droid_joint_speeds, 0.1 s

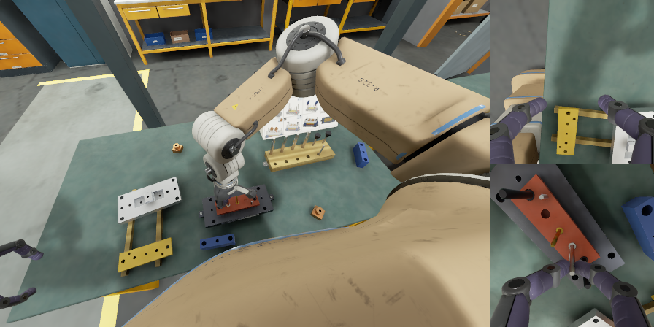R joints 94 -1 -114 107 -65 -8 67, 300 -63 106, 7 3 -100, -64 77 -2, 2, tips 0 -10 146, 0 9 146. L joints 111 71 -118 123 -79 1 -40, 288 419 172, 0 0 -100, 100 0 0, 59, tips 0 38 146, 0 -38 146. Torso joints 615. Base. Head -24 56. Camera 81 -27 632, 51 -23 -83, -41 -91 0

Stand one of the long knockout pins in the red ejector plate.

[0.00, -0.02, -0.01, -0.07, -0.01, 0.06, -0.04, 1.00, 0.000, 0.000, 0.000, 0.000, 0.000, 0.000, 0.00, 0.00, 0.00, 0.02, 0.00, 0.00, 0.01, 0.53, 0.000, 0.000, 0.000, 0.000, 0.000, 0.000, 0.000, 0.000, 0.000, 0.00, 0.00, 0.00]
